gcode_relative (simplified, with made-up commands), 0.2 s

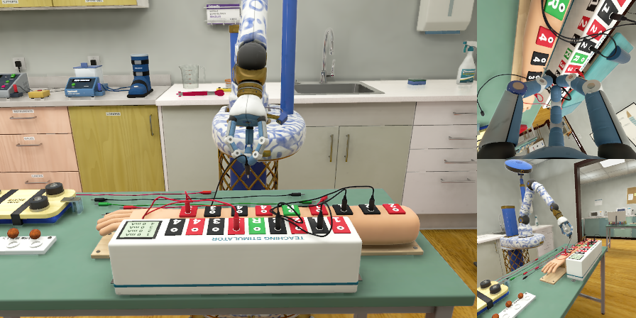R 571 -17 1010, 53 -7 -84, 83 -12 54, 6, tips 0 -16 147, 12 1 144, -5 2 140. Base. Camera 1356 -24 1297, -94 -1 -34, -1 100 -2

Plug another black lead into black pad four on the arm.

G91 G1 X15.6 Y-11.7 Z-7.3 A-1.3 B-9.3 C3.1 S0.0
